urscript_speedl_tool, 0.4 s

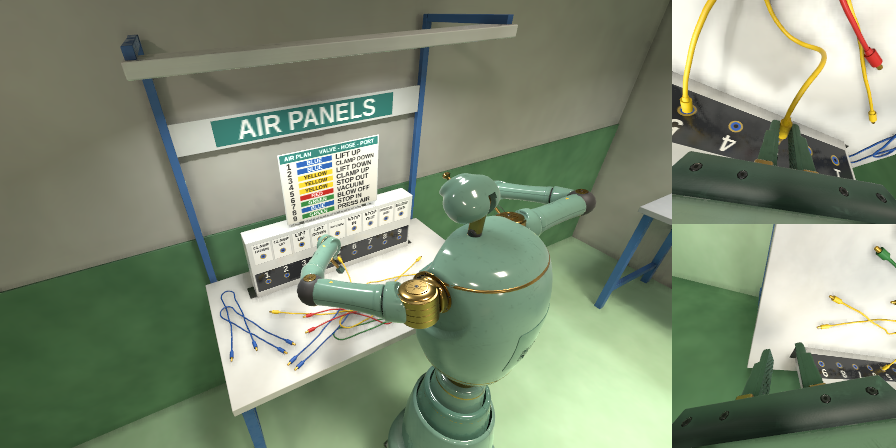R 572 872 1294, -36 91 23, -56 -1 -83, 31. L -118 956 1076, -28 91 32, -76 -1 -65, 14. Base. Camera 1079, -2 55 83, 100 4 0

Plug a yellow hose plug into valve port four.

speedl(in_tool([0.000, 0.000, 0.000, 0.00, 0.00, 0.00]), a=5) # right
rq_move(183) # right
speedl(in_tool([-0.026, -0.140, 0.043, 0.25, 0.00, 0.52]), a=5) # left
rq_move(255) # left
set_base([0.000, 0.000, 0.000])
